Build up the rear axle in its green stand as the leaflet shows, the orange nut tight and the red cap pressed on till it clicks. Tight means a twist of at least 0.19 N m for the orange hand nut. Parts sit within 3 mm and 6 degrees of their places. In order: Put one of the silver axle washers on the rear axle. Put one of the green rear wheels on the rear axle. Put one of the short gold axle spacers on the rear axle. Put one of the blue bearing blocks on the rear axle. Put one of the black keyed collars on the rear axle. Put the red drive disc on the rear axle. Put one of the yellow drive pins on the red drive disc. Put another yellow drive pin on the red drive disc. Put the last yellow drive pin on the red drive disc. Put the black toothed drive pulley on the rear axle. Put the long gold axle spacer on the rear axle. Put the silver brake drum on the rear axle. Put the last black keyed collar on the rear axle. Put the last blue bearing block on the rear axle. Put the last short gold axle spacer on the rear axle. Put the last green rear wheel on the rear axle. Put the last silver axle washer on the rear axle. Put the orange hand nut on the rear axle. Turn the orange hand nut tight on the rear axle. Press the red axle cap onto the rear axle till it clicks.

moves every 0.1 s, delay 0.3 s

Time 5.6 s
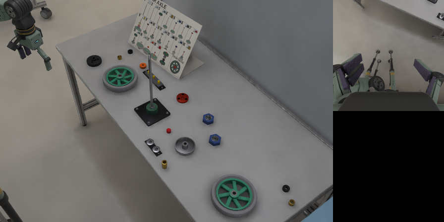C548 R379737521500600500581500442120e308720557

hold
R500497500
R500490500e500491500
R500483500e500482500
R500480500e499479501
R500483500e499481501
R500489500e500488500
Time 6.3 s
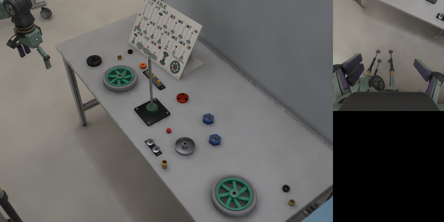C548 R379732521500600500581500442120e309716556

hold
hold
hold
R500500500
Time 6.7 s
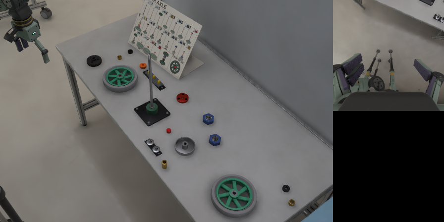C548 R379727521500600500581500442120e308710557

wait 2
B500497500
B500493500
B500490500
B499487500
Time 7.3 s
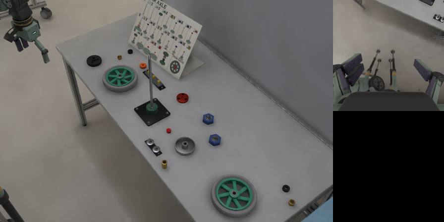C548 R379727521500600500581500442120e308710557

B499484500
B499480500
B499477499
B499475499
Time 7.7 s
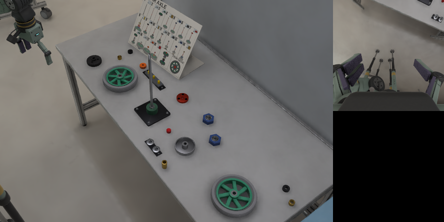C548 R383727518500600500581500442120e313710553

B499472500
B499469500
B499467499
B498465499
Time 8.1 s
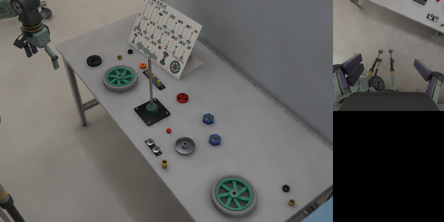C548 R392727511500600500581500442120e322710546

B498463500
B498460500
B499459500
B499459499
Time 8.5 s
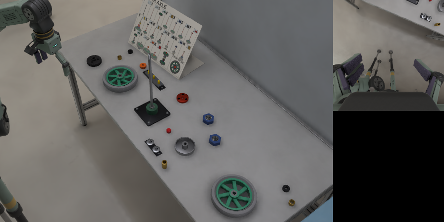C548 R403728503500600500581500442120e331710539

B498458499
B498456499
B498455500
B498455500
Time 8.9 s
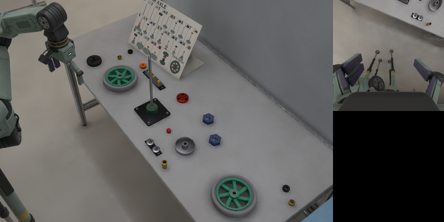C548 R417728492500600500581500441120e345710529

B498454500
B498455499
B498455499
B498456499
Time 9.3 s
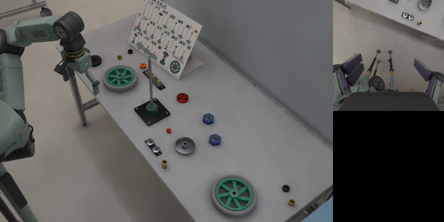C548 R432727479500600500581500441120e360710516

B498457500
B498458500
B499460499
B499462499
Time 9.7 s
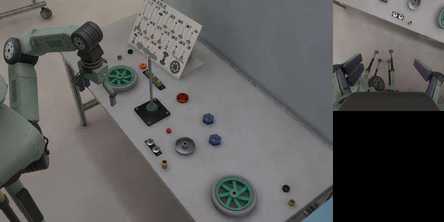C548 R448727467500600500581500441120e376710504

B498463499
B498465500
B499467500
B499470500
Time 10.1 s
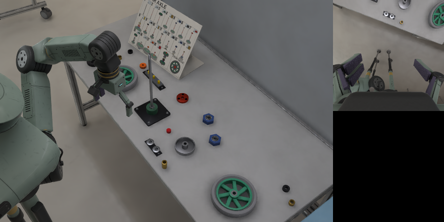C548 R463728455500600500581500441120e393710491

B499472499
B499474499
B499477500
B499481500
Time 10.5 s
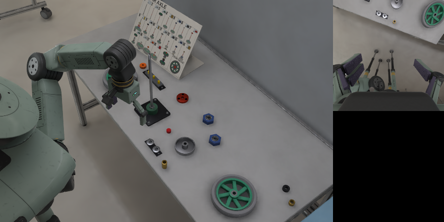C548 R474728446500600500581500441120e404710482

B499485500
B499487500
B500490500
B500494500
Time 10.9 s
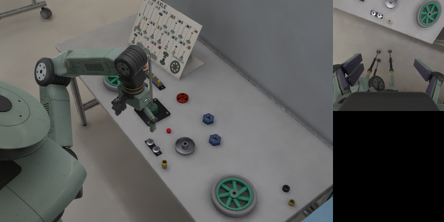C548 R480727441500600500581500441120e410710477

hold
hold
hold
hold
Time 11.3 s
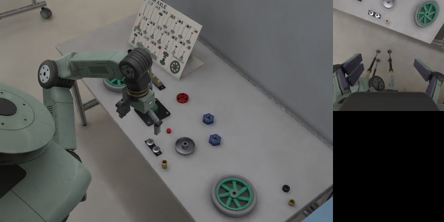C548 R483728439500600500581500441120e413710475

R495514517502496499460
R491529532504493497460
R495541535506491496460
R503545528507489496460e479521506
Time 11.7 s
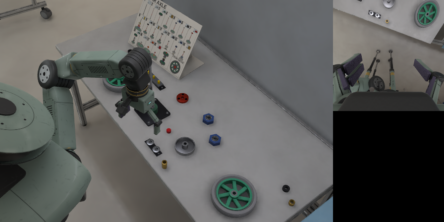C548 R482730442500600501582500443120e411712476

R507546524508489496460e482517504
R507548525508489496460e485518504
R506549526508489496460e487518503
R506547525508489496465
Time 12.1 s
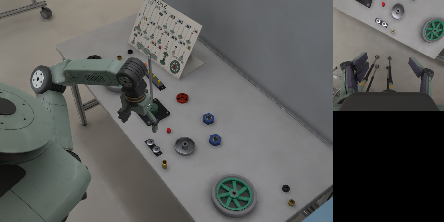C548 R481746453505599510589500454096e403721479

R507547525509489497500
R507547525509489497500
R507548525509489497500
R506547525508489498500
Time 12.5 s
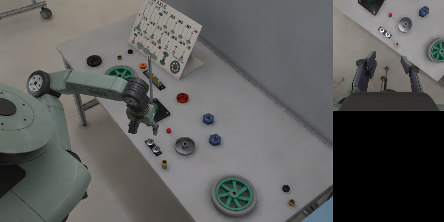C548 R484767465507597522595500469059e397728480

R506547525508489498500
R506546525509489498500
R506546524509490499500
R506546524509490499500e519517509
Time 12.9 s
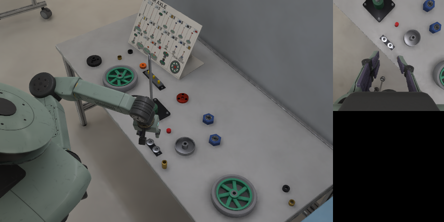C548 R487791477504593536599500488047e398735483

R505538521507491499500
R504528515506493500500
R502515508
hold
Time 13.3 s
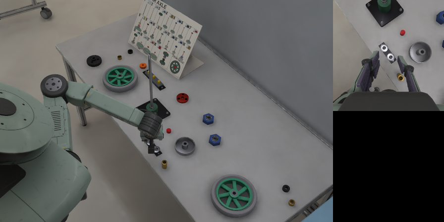C548 R489809487499588547600500502047e405741486

hold
hold
R503511497
R505522495
R505526495
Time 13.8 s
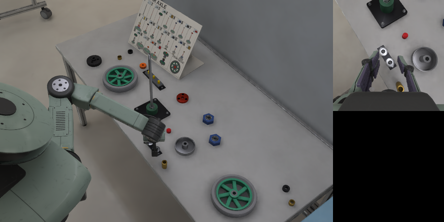C548 R489813489497587550600500505047e407742487

R502524498
R500519499
R500513499
R500507500
